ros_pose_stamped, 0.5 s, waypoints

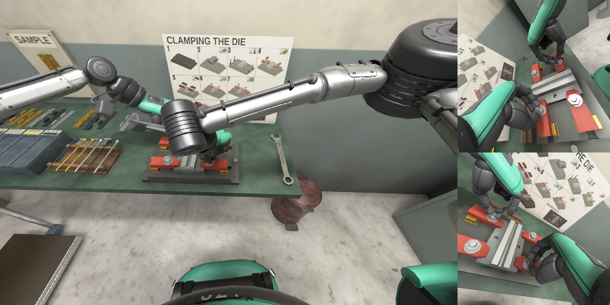R 414 17 87, -1 0 -100, 94 -35 -1, 6, tips 13 39 122, 23 60 125, 6 60 125, -10 42 59, -22 41 54. L 515 132 88, 2 0 -100, -14 99 0, 3, tips 15 -39 122, 23 -59 124, 6 -55 123, -10 -42 58, -22 -41 53. Base. Camera 143 -8 427, 64 -7 -76, -9 -100 1
right_pose: {position: {x: 0.4141, y: 0.0173, z: 0.0869}, orientation: {x: -0.821, y: -0.572, z: 0.002, w: 0.004}}
right_gripper: {position: 0.0062}
right_thumb: {thumb_x: 0.0128, thumb_y: 0.0388, thumb_z: 0.1217}
right_index: {index_x: 0.0232, index_y: 0.0596, index_z: 0.1246}
right_middle: {middle_x: 0.0060, middle_y: 0.0603, middle_z: 0.1246}
right_ring: {ring_x: -0.0102, ring_y: 0.0415, ring_z: 0.0590}
right_little: {little_x: -0.0217, little_y: 0.0408, little_z: 0.0536}
left_pose: {position: {x: 0.5154, y: 0.1320, z: 0.0879}, orientation: {x: -0.072, y: 0.997, z: 0.000, w: 0.009}}
left_gripper: {position: 0.0033}
left_thumb: {thumb_x: 0.0155, thumb_y: -0.0387, thumb_z: 0.1224}
left_index: {index_x: 0.0233, index_y: -0.0589, index_z: 0.1241}
left_middle: {middle_x: 0.0057, middle_y: -0.0550, middle_z: 0.1229}
left_ring: {ring_x: -0.0103, ring_y: -0.0420, ring_z: 0.0580}
left_little: {little_x: -0.0217, little_y: -0.0407, little_z: 0.0528}
base: {forward: 0.0000, left: 0.0000, turn_left: 0.000}

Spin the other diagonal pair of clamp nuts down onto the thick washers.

right_pose: {position: {x: 0.4137, y: 0.0189, z: 0.0846}, orientation: {x: -0.983, y: -0.185, z: 0.001, w: -0.001}}
right_gripper: {position: 0.0001}
right_thumb: {thumb_x: 0.0158, thumb_y: 0.0427, thumb_z: 0.1220}
right_index: {index_x: 0.0227, index_y: 0.0554, index_z: 0.1243}
right_middle: {middle_x: 0.0060, middle_y: 0.0567, middle_z: 0.1236}
right_ring: {ring_x: -0.0101, ring_y: 0.0421, ring_z: 0.0586}
right_little: {little_x: -0.0212, little_y: 0.0409, little_z: 0.0529}
left_pose: {position: {x: 0.5131, y: 0.1306, z: 0.0844}, orientation: {x: 0.335, y: 0.942, z: -0.004, w: 0.002}}
left_gripper: {position: 0.0034}
left_thumb: {thumb_x: 0.0154, thumb_y: -0.0373, thumb_z: 0.1226}
left_index: {index_x: 0.0234, index_y: -0.0576, index_z: 0.1252}
left_middle: {middle_x: 0.0063, middle_y: -0.0556, middle_z: 0.1239}
left_ring: {ring_x: -0.0102, ring_y: -0.0419, ring_z: 0.0580}
left_little: {little_x: -0.0210, little_y: -0.0406, little_z: 0.0528}
base: {forward: -0.0001, left: 0.0001, turn_left: 0.001}
